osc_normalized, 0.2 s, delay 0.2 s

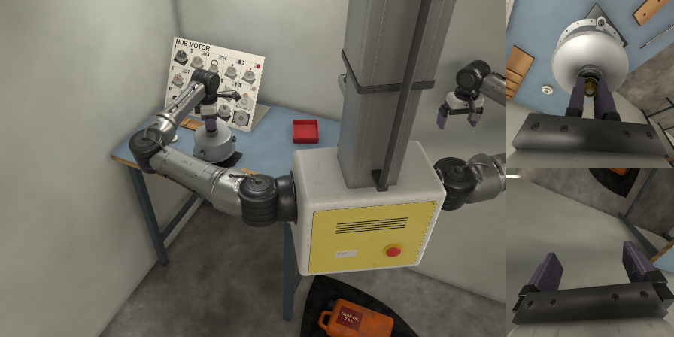R 401 -433 1022, 0 0 -100, 0 100 0, 94. L 564 365 969, 0 0 -100, -100 -1 0, 18. Base. Camera -668 272 1922, 72 -3 -69, -8 -100 -4

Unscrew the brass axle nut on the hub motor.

[0.000, 0.000, 0.000, 0.000, 0.000, 0.000, -1.00, 0.000, 0.000, 0.000, -0.001, 0.001, 0.186, 1.00, 0.000, 0.000, 0.000]
